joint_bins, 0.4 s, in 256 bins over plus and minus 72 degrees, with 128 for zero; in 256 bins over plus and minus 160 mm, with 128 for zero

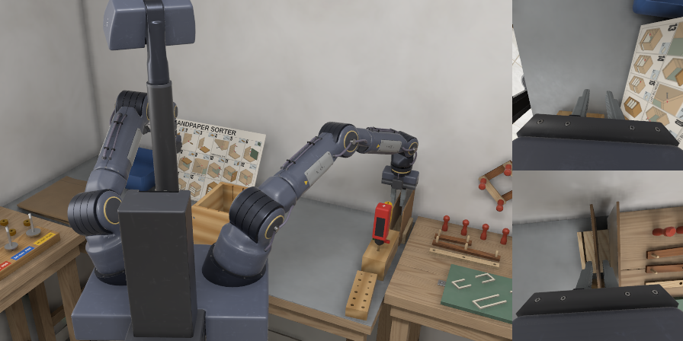R joints 37 58 -28 36 15 67 -28, 505 -671 129, 12 -5 -99, -42 -91 0, 19. L joints -21 63 -27 53 4 69 72, 634 121 176, -1 0 -100, 92 -40 -1, 30. Torso joints 581. Base. Camera -1112 -225 1019, 90 2 -43, 2 -100 0

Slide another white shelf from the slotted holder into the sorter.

129 135 125 129 134 121 125 0 128 128 128 128 128 128 128 69 128 128 128 128
